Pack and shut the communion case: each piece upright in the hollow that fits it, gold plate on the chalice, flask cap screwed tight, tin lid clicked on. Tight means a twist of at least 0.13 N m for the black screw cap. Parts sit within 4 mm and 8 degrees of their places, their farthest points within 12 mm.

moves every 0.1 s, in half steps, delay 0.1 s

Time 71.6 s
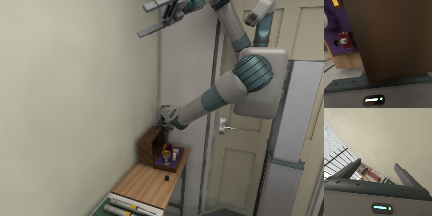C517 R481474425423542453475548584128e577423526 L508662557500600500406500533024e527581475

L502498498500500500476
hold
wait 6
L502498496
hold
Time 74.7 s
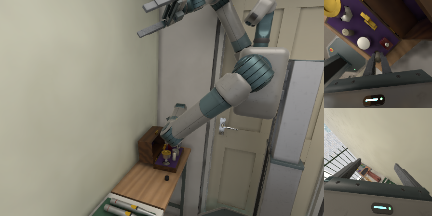C517 R481474425423542453475548584128e577423526 L533653531500600500451500587018e516591448

hold
hold
hold
L502498500
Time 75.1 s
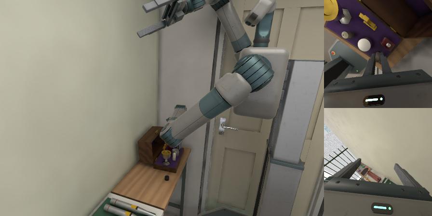C517 R481474425423542453475548584128e577423526 L533654531500600500453500588018e516592448

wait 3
L502502500
L502506502
L502514502
L502518502
L502520500
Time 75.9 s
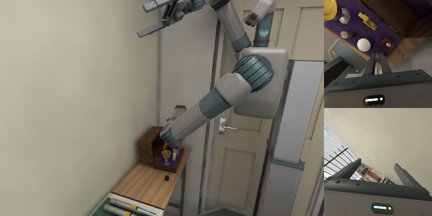C517 R481474425423542453475548584128e577423526 L533655531500600500453500588018e517592448

L502520500
L502514498
hold
hold
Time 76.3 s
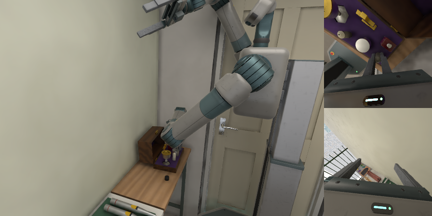C517 R481474425423542453475548584128e577423526 L533658531500600500453500588018e517593448

hold
L500500500500500502510
hold
L502500500
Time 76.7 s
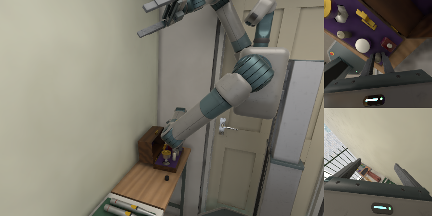C517 R481474425423542453475548584128e577423526 L533659531500600500453500588028e517593448

L502498500500500500500
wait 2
L502466500
L502430500
L500390498
